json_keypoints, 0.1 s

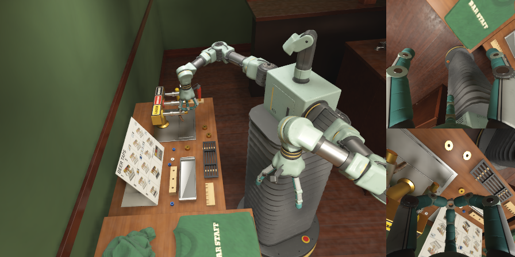R 394 -466 234, 0 0 -100, 18 98 0, 15, tips 0 -16 131, 14 8 132, -14 8 131. L 334 358 450, 0 0 -100, 84 -54 0, 142, tips 0 82 147, 71 -41 147, -71 -41 147. Base. Camera 758 808 1204, -22 -73 -65, -93 35 -8
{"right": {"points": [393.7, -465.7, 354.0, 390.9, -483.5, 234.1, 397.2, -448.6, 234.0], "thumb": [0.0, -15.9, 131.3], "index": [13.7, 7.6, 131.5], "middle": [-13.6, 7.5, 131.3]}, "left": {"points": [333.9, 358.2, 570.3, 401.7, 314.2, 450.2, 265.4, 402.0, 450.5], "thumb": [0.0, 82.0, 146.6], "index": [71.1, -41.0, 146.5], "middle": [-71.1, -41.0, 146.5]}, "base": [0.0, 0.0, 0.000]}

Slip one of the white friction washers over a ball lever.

{"right": {"points": [420.8, -504.4, 387.2, 419.1, -515.1, 267.2, 422.7, -494.7, 267.2], "thumb": [0.0, -13.0, 130.0], "index": [7.6, 4.0, 127.6], "middle": [-7.8, 5.0, 128.1]}, "left": {"points": [334.4, 358.1, 570.4, 402.1, 314.1, 450.1, 265.8, 401.9, 450.6]}, "base": [0.2, 0.0, 0.000]}
